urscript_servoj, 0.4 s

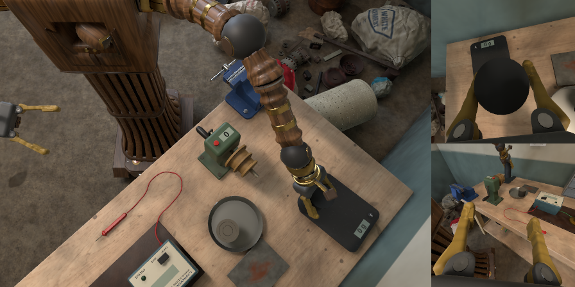R joints 135 41 24 124 59 -32 50, 409 -67 291, 13 94 -30, 93 -22 -28, 100. L joints 122 34 -15 66 127 15 60, 571 666 175, 41 50 -76, 77 -64 0, 72. Torso joints 479. Camera 721 367 1057, -34 0 -94, -1 100 0
servoj([2.3542, 0.7169, 0.4269, 2.1705, 1.0276, -0.5586, 0.8692]) # right
rq_move(0) # right
servoj([2.1302, 0.5929, -0.2534, 1.1583, 2.2146, 0.2616, 1.0548]) # left
rq_move(71) # left
set_torso([0.479])

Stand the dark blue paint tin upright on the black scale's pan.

servoj([2.3559, 0.7188, 0.4241, 2.1713, 1.0253, -0.5605, 0.8697]) # right
servoj([1.8871, 0.9240, 0.2269, 0.7499, 2.2714, 0.4120, 0.4849]) # left
rq_move(95) # left
